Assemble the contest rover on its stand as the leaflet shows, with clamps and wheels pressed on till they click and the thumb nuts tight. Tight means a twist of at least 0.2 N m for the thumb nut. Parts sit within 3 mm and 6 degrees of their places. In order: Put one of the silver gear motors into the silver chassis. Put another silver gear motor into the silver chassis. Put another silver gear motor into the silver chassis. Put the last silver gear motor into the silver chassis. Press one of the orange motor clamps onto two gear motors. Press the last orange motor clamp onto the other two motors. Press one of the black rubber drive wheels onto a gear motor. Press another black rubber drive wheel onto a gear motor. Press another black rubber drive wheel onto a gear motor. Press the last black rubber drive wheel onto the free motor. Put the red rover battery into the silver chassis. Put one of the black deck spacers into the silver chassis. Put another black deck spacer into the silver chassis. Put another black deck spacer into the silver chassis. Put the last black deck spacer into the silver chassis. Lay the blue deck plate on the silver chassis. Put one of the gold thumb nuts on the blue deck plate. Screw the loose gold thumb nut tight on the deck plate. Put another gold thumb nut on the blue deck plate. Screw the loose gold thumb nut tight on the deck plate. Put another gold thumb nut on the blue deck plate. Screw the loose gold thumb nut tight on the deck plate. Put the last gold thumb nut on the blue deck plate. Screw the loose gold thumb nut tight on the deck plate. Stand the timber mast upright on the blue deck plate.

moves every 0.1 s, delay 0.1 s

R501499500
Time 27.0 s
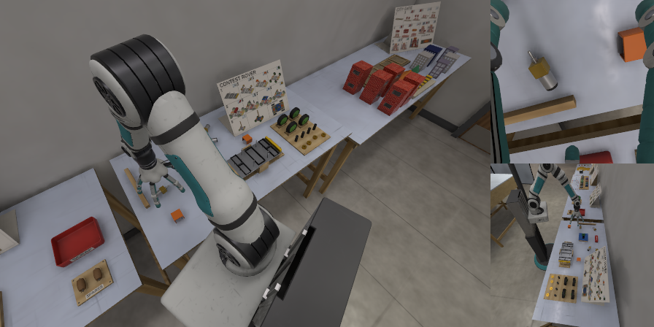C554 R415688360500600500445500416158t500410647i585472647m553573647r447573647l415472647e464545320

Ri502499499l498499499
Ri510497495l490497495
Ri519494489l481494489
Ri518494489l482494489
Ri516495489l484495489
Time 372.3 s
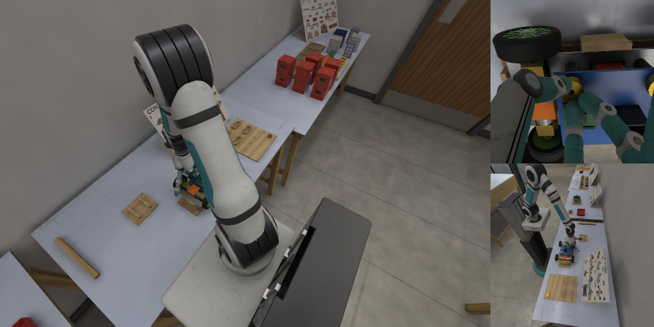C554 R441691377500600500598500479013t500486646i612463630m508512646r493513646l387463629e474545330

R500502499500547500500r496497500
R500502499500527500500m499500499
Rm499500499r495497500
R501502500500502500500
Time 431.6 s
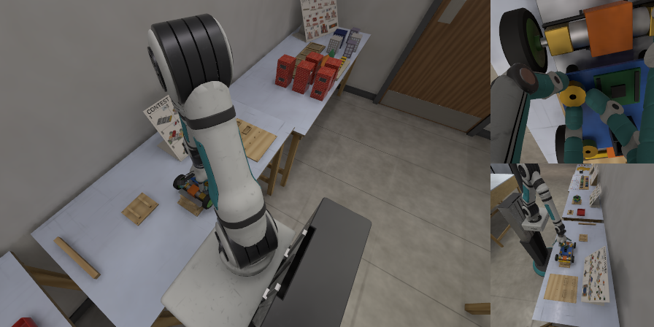C554 R460693365500600500517500598023t500481646i600467640m515513647r490517647l402468641e482540325

Rm501505499
Rm501504500l499500500
Ri504499497m500502501r499501501l495498496
R501498500
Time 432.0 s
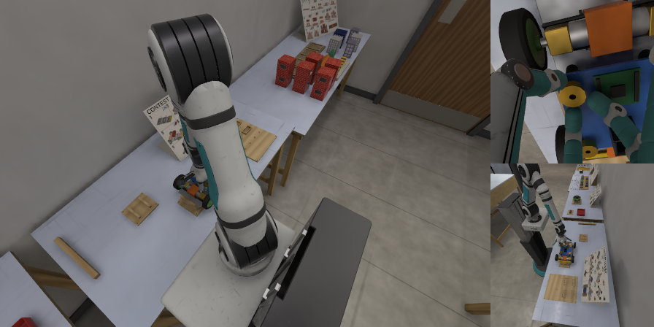C554 R460693365500600500518500598029t500478645i601467639m515517646r488519646l403469642e482540325

R501494500t500500501i503499498
R501488499i503499498l497499498
R501482499i505498496m499500500r499499500l494498495
R496482497t500497500i506498495m500503500r498502500l492498494
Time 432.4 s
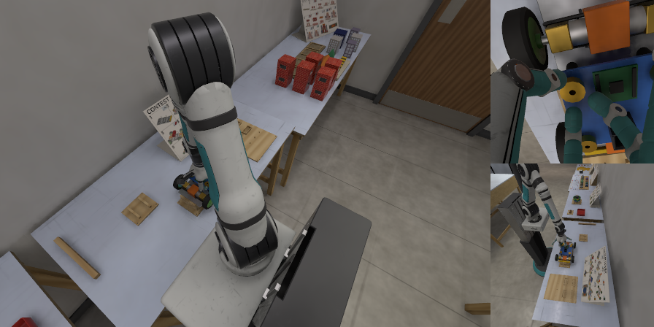C554 R460690365500600500518500598030t500478646i605466636m515518647r487520647l397466637e484537321

R484492489500501500500t500495500i506498495m501504500r497502500l492498493
R470503481500503500500l494498495
R458509475500504500500i503499497
R453510471500504500500l498499498
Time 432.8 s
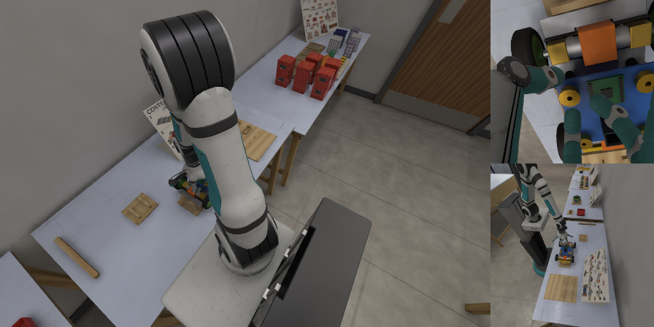C554 R451688359500600500520500598037t500473646i611464631m516521647r485521647l388464630e479537317

R451510469500504500500
R452511469500505501500i503499497
R451510469500505501500l498499498
R451510469499504501500
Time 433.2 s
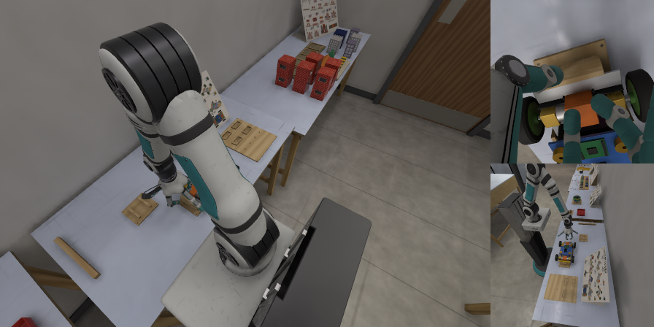C554 R430693346501600501527499596038t500473646i611464631m516522647r484521647l389464631e466541315

R452510469499504501500i502499498l498499498
R452510470499505501500
R451510470500505501500
R452510469500504501500
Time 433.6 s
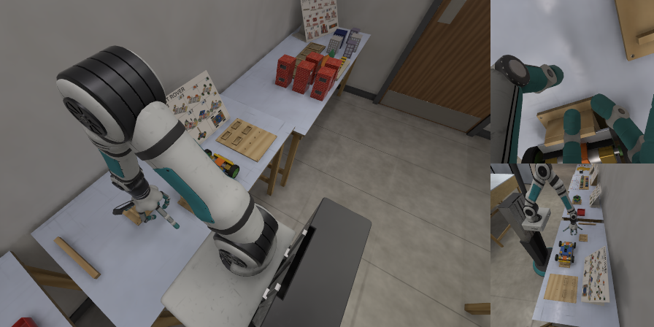C554 R408697332501600500534499594038t500473646i613463629m516522647r484521647l387463629e453548310

R452510469499504502500
R452510470499505502500
R452510471499505501500
R452510470500504501500
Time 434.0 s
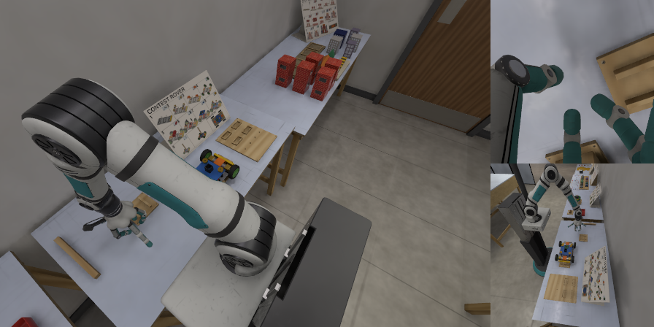C554 R387702319501600500540499592038t500473646i613463629m516522647r484521647l387463629e440556304

R452510470500504501500
R452509470499504501500
R452509470499505501500
R454509471500505501500
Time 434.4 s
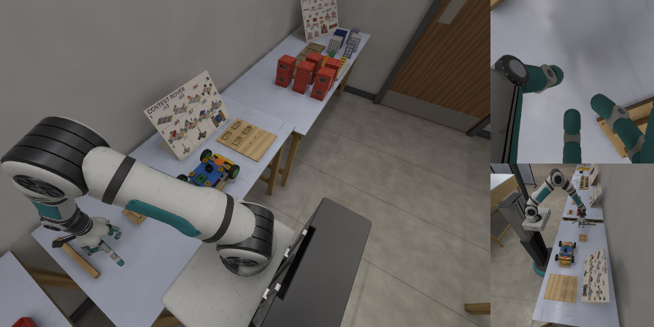C554 R365707306501600500546500589038t500473646i613463629m516522647r484521647l387463629e430568297

R457509473500504501500
R463507477500503501500
R474505483500502501500
R484502489
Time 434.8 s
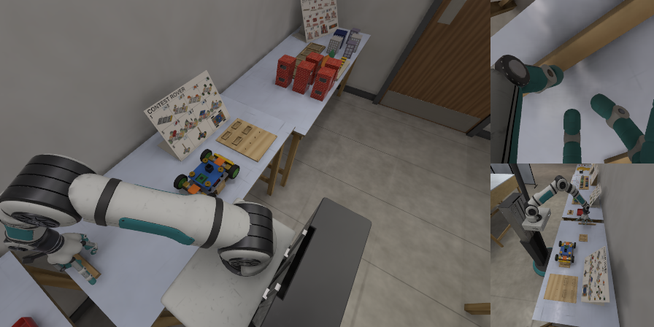C554 R347711294501600501551499586038t500473646i613463629m516522647r484521647l387463629e422580291

R494500496499501501500
hold
hold
hold
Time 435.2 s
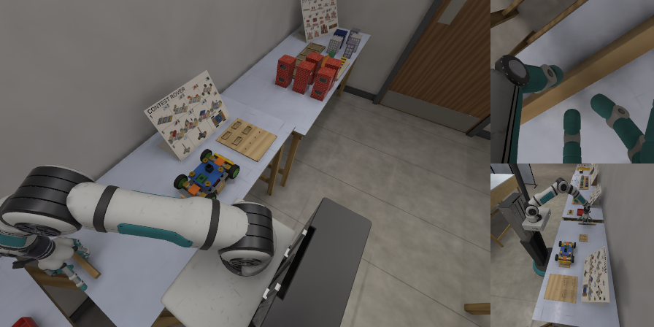C554 R344711293500600500552500585038t500473646i613463629m516522647r484521647l387463629e422582291

hold
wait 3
R501504502t500502500m498498500r501498500
R501511502t500502499i499500501m498498499r501498499l501500500
R501514502t500507497i497501502m496494497r504494497l502501502
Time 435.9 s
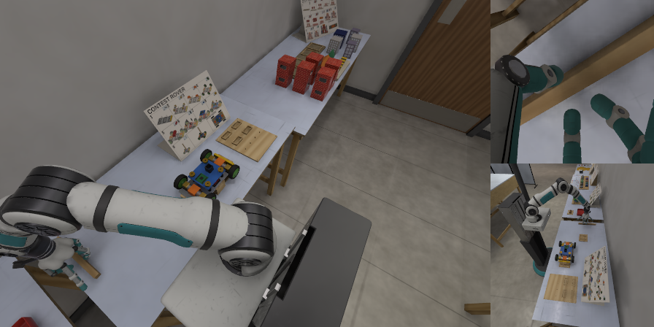C554 R344713293500600500552500585036t500474646i613463629m516521647r485521647l387463629e421584291

R502512501t500502500i499500500m498498500r502498500l500500499
R502506500t500502501i501500499m498498501r502498501l499500499
Rt500501502
Rt500504498i499500501m498496498r502497498l501501501
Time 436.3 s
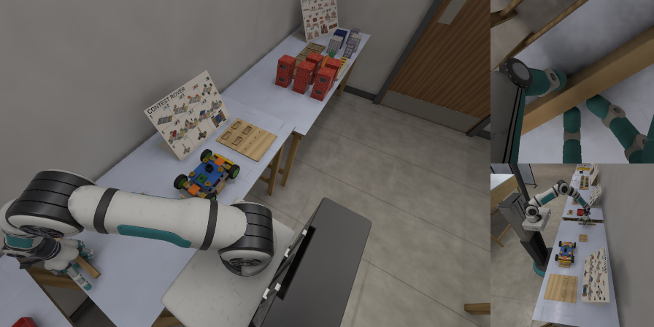C554 R344718293500600500552500585029t500477646i612463629m513518647r487518646l388463629e420586291

R501499501t500500501i500500501m499499500r501499500l499500500
Rt500502501m498497501r502497501
Rt500502501m498498501
Rt500505500m497496500r503496500
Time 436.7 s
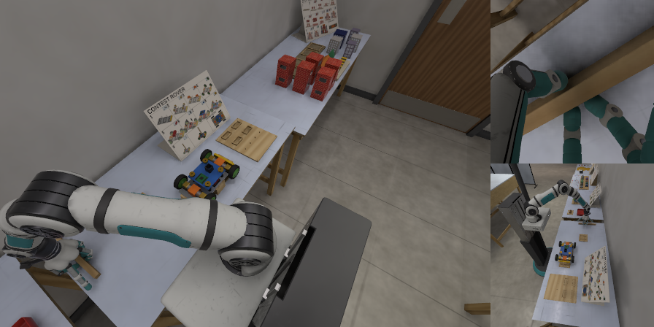C554 R344718293500600500552500585024t500480647i613463629m511516647r488516647l387463629e420586291

Rt500505500m496495500r504495500
Rt500502498m498497498r502497498l501500501
Rt500508495i499500501m496493495r505493495l503501503
Rt500514491i496501503m493489492r507489492l506502505
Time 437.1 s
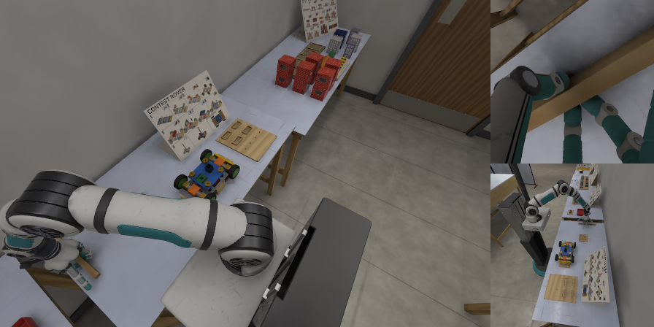C554 R344717293500600500552500585019t500481647i611464631m509514647r491514647l387463629e420586291

Rt500517490i493502506m493489492r507488492l507502506
Ri494502505m494489494r505489494l506502505
Rt500516491i494502505m496489494r504489494l506502505
Ri494502505l506502505
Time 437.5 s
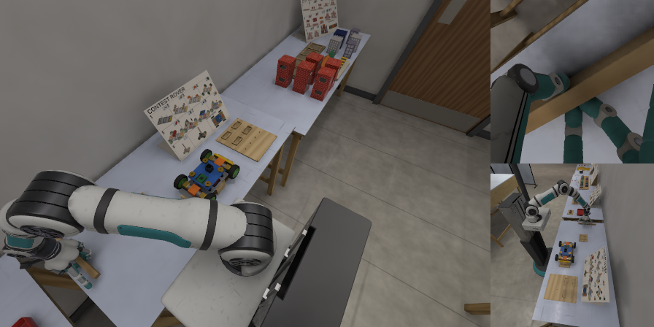C554 R344718293500600500552500585016t500482646i605465636m507513646r493513646l394466635e420586291

Rr504488494l506502504
R501498500
R501494500
R501488500m497488493r503488493l505501503
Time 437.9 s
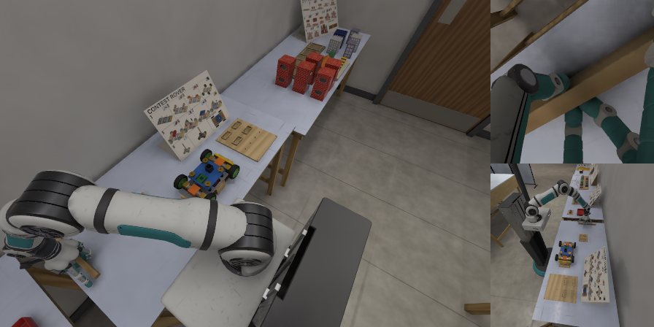C554 R344717293500600500552500585016t500482646i600467640m507513646r492513646l401468640e420585291

R502482500m497488494l506502503
R504478502501499500500
R511480511501492500500m498488494r502488494l504501502
R520483521500485500500l504502502
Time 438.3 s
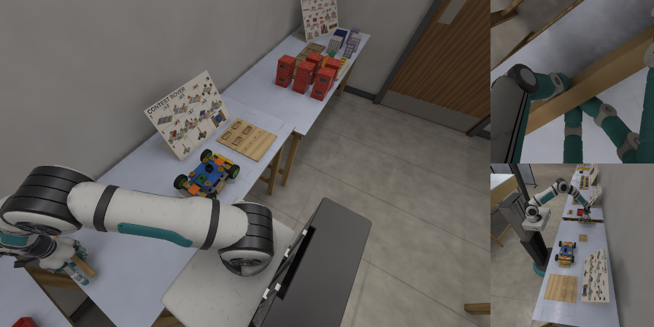C554 R345710294500600501550500586016t500482646i600467640m508513646r492512645l407470643e423579292

R528483530500480500500
R532480535500476500500
R534479537500474499500
R534479537500474499500m499487494r501487494
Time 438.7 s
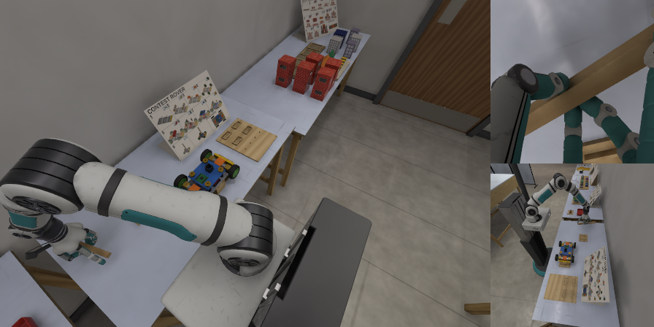C554 R357702307499600500520500598016t500482646i600467640m508512646r492512645l410471645e431567299

R535479537500474500500
R535479537500474500500
R534479538500474499500
R534479538500474499500m499487494r500487495
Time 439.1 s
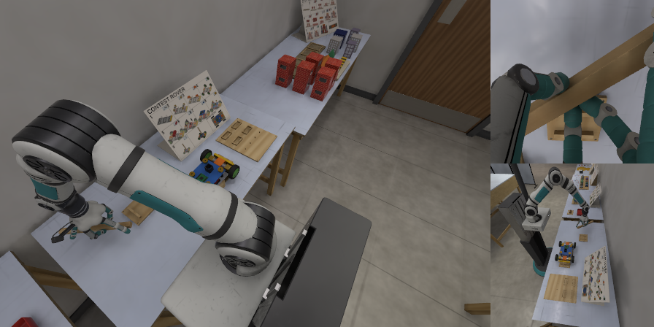C554 R371694323499600500480500598016t500482646i600467640m508512646r492512645l410471645e441556306

R534479537500474499500
R535479537501474500500
R535479537501474500500
R534479536500475499500
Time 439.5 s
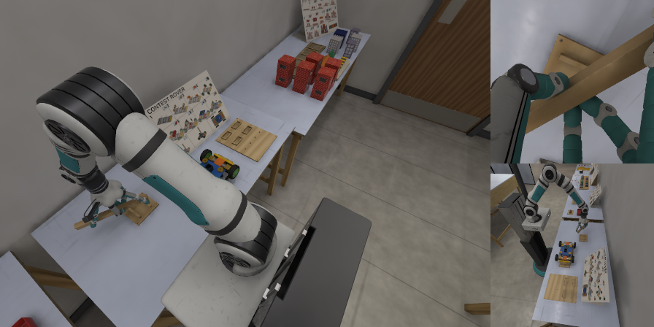C554 R386685340499600500444499583016t500482646i600467640m508512646r492512646l410471645e453548312

R530481533500477499500t500517490m501487494r499487494
R526484529500480499500
R520488522501485500500
R514492514501490500500
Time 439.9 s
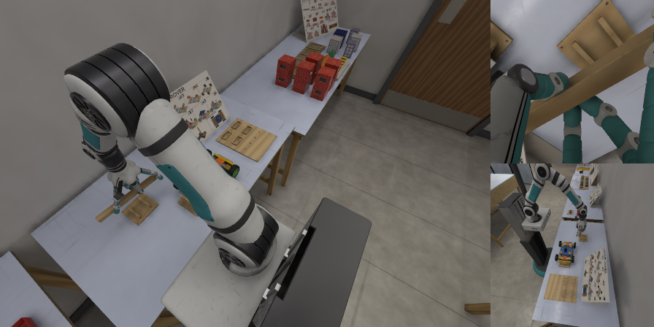C554 R398677353500600500420500560015t500482646i600467640m508512646r492512646l410471645e461544315

R507495507500495499500
hold
hold
hold
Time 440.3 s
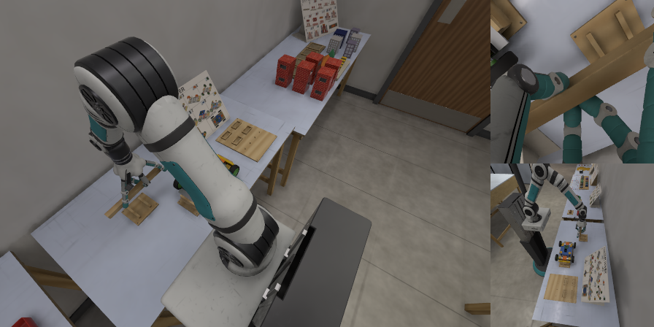C554 R400676356501600500416500555015t500481646i600467640m508512646r492512646l410471645e462544315

Rm502487495r498487495
hold
B498500500
B491499500
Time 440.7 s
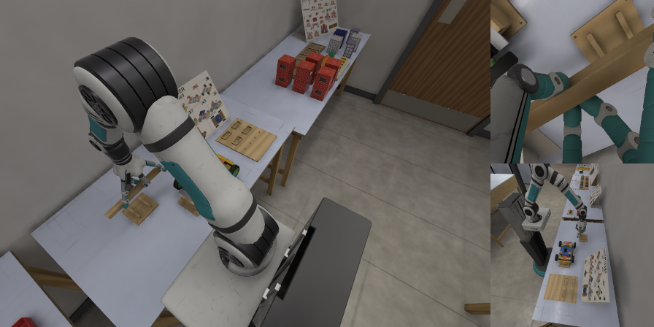C554 R400676356501600500417501555016t500481646i600467640m509512646r492512646l410471645e462544315

B481498500
R504498499500500501500 B470497500
Rr497487495 B461497500
B453496500
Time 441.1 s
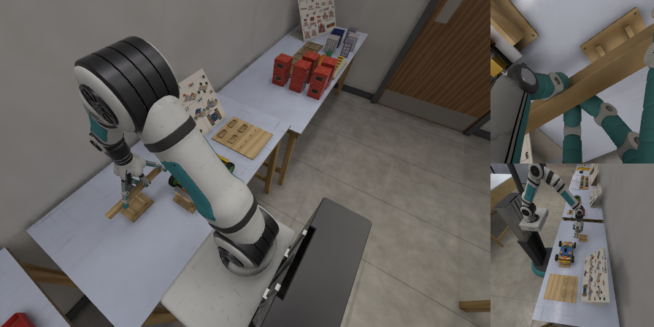C554 R401676355500600500417500555016t500481646i600467640m508512646r492512646l410471645e463543314

B446495500
B441495500
B437494500
B434494500
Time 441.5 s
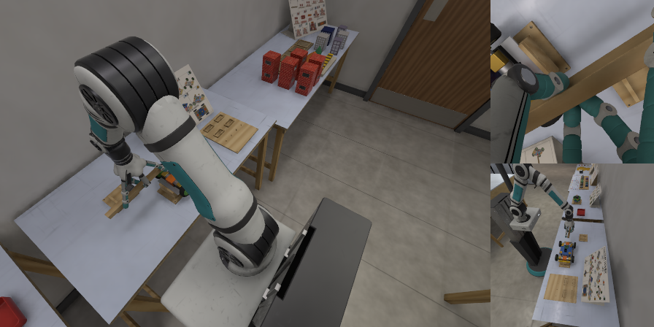C554 R400676356500600500417500555016t500481646i600467640m508512646r491512646l410471645e463543315

Rt500518489m503487495r496487495 B432494500
B433494499
B435494499
B439494500
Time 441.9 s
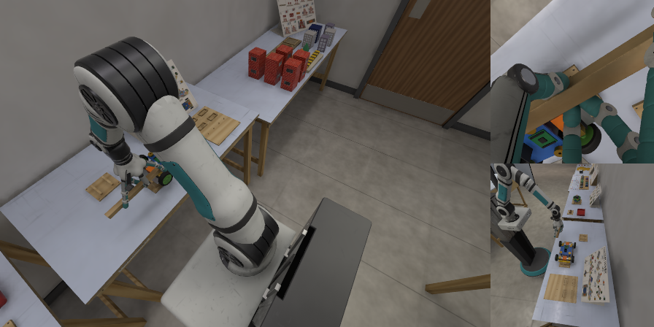C554 R400676356500600500417500555016t500481646i600467640m509512646r491512646l410471645e462544315

B444495500
B450496500
B458496500
B466497500
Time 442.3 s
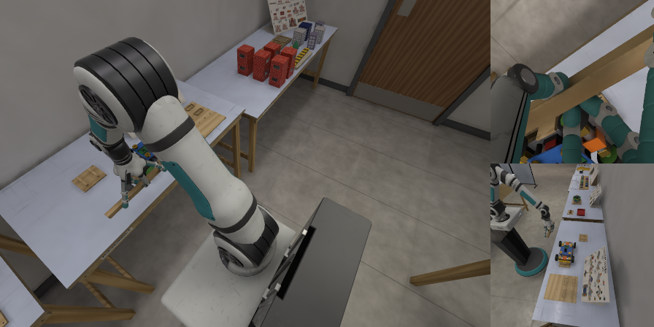C554 R400676356500600500417500555016t500481646i600467640m509512646r491511646l410471645e461544316

B475498500
B486499500
Rm504487495r496488496
hold
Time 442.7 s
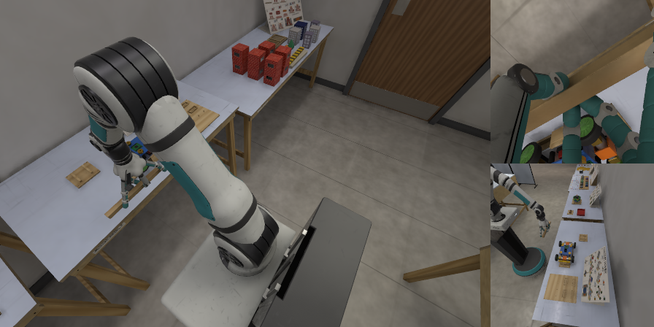C554 R400676356500600500416500555016t500481646i600467640m509512646r491512646l410471645e461544316

hold
hold
hold
hold
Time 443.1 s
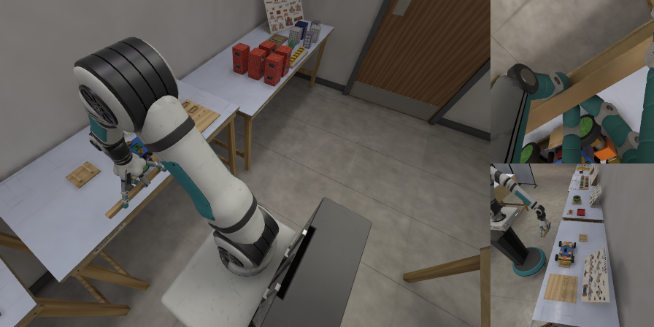C554 R400676356500600500417500555016t500481646i600467640m509512646r491512646l410471645e462544315

hold
hold
R499496505501499502500
R496492510503497504500
R493487516505495507500
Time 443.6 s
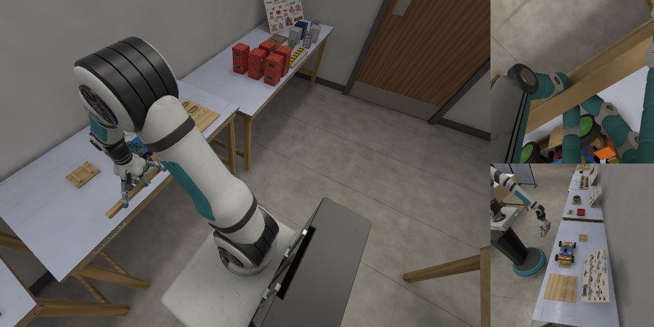C554 R399675357498600501416498554016t500481646i600467640m509512646r491512646l410471645e463543315

R490484522507493509500
R489481527509492510500
R488480529511491510500
R488480530512491510500
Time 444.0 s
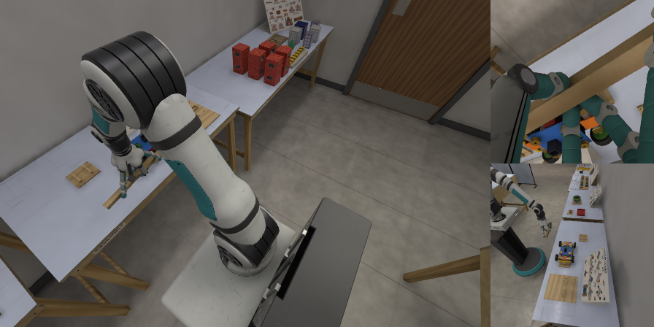C554 R394668368485598512412481543016t500481646i600467640m509512646r491512646l410471645e467541314

R488480531512491510500
R489481531512492509500
R490482531513492509500
R491482531514492508500
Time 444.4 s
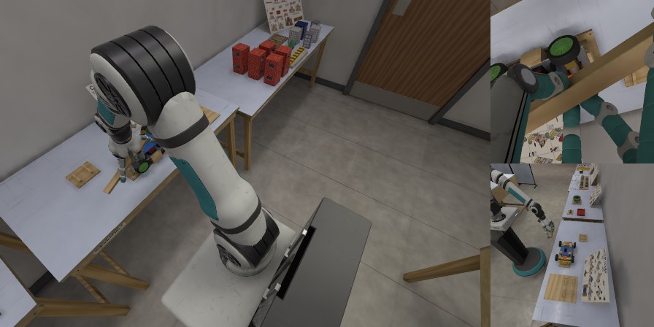C554 R388660382469591526411462526016t500481646i600467640m510512646r491512646l410471645e470540315

R493483531515493508500
R493483531515493507500
R494484531515494506500
R495485531516494506500
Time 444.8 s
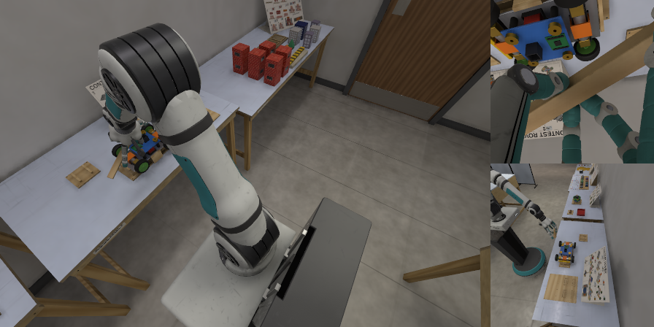C554 R383653396456580540414449506016t500481646i600467640m510511646r491512646l410471645e471540317

R496486530516494506500
R498487530516495505500t500519488m503488495
R499488530516495504500
R500489528517495502500
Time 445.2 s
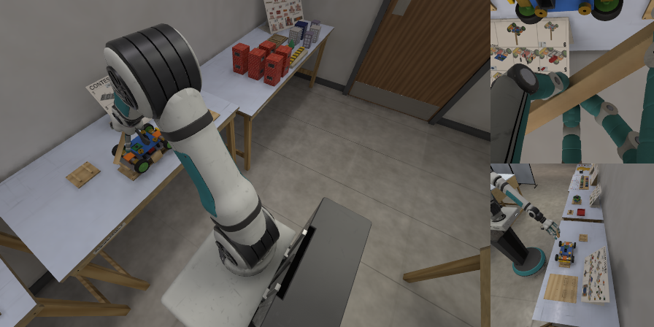C554 R381647409446565553418444486017t500482646i600467640m510512646r491512646l410471645e470542321

R500491525517495501500
R500493521517494501500
R499494518516493500500
R499495516516493499500
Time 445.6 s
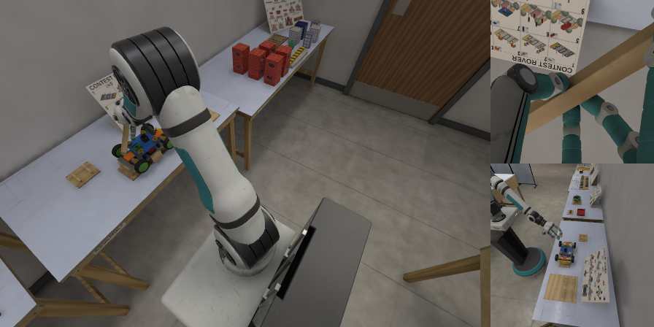C554 R380643420440550563421449465017t500482646i600467640m510512646r490512646l410471645e469545325

R499495514516493499500
R499497512516493499500
R498498511516493499500
R498499509516493499500
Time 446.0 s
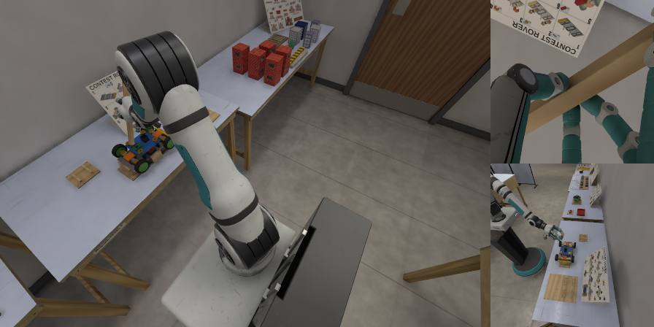C554 R378641426434535566425461446017t500482646i600467640m510512646r490512646l410471645e467548330

R498500507515493499500
R499502505515492499500
R499504503516492500500
R498505501516492500500
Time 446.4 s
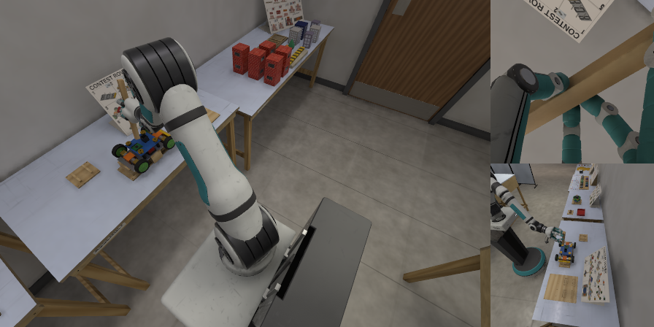C554 R377642429427521565432477430017t500482646i600467640m510512646r490512647l410471645e465554336

R498505499515492500500
R500506497514492501500
R501507495512493501500
R501506495509495501500
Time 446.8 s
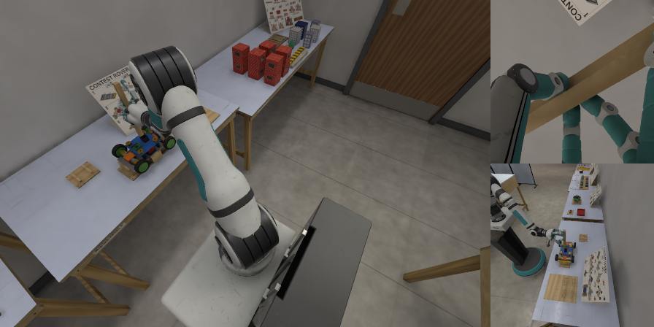C554 R376644429419507559441494419017t500482646i600467640m510512646r490512647l410471645e463560342

R501503497506497501500
R501501498503498501500
hold
Rm502488496r497487495
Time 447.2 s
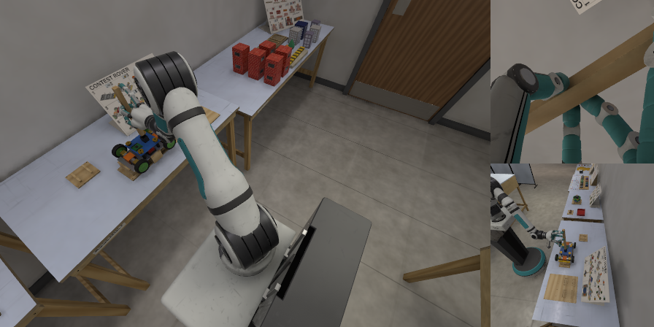C554 R375646427417502555445500417017t500482646i600467640m510512646r490512647l410471645e462562344

hold
hold
hold
hold
